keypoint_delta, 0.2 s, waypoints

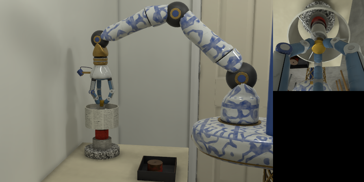R -147 256 1434, 1 100 0, 68 -1 73, 21, tips 0 -18 146, 16 9 146, -18 9 147. Base. Camera 489, 0 15 99, 100 0 0

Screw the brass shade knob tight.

R501500500503500524498500479t500512495i485496493m515490492 B500500500
